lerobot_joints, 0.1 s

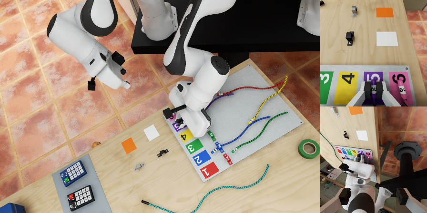R joints -5 -11 -6 141 39 56 22, 517 -363 1019, 11 53 -84, -82 -44 -38, 80. L joints 84 60 -46 90 101 27 106, 601 -185 846, 38 -52 -77, -81 -59 0, 9. Camera 1003 -4 1793, -43 -24 -87, -13 97 -21
{"right_j1.pos": -4.8, "right_j2.pos": -10.8, "right_j3.pos": -5.5, "right_j4.pos": 141.2, "right_j5.pos": 39.3, "right_j6.pos": 55.9, "right_j7.pos": 22.2, "right_grip.pos": 100, "left_j1.pos": 84.1, "left_j2.pos": 60.2, "left_j3.pos": -45.6, "left_j4.pos": 89.5, "left_j5.pos": 101.3, "left_j6.pos": 27.2, "left_j7.pos": 105.7, "left_grip.pos": 11}

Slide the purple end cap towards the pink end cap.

{"right_j1.pos": -4.8, "right_j2.pos": -10.8, "right_j3.pos": -5.5, "right_j4.pos": 141.2, "right_j5.pos": 39.3, "right_j6.pos": 55.9, "right_j7.pos": 22.2, "right_grip.pos": 100, "left_j1.pos": 84.1, "left_j2.pos": 60.1, "left_j3.pos": -45.5, "left_j4.pos": 89.6, "left_j5.pos": 101.9, "left_j6.pos": 27.1, "left_j7.pos": 105.1, "left_grip.pos": 23}
